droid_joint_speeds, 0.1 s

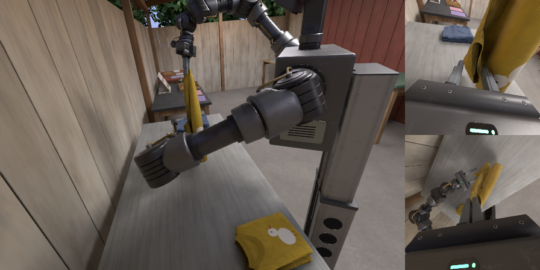R joints 140 9 -127 83 -48 56 -5, 551 -72 547, 0 25 -97, 0 -97 -25, 3. L joints 67 31 -95 94 -7 8 65, 566 -23 231, 22 -92 -31, -97 -23 0, 39. Torso joints 849. Base. Camera 81 746 680, 41 -79 -45, -91 -41 -9

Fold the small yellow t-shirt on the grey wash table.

[0.00, 0.00, 0.00, 0.00, 0.00, 0.00, 0.00, 1.00, 0.00, 0.00, 0.00, 0.00, 0.00, 0.00, 0.00, 0.64, 0.000, 0.000, 0.000, 0.00]
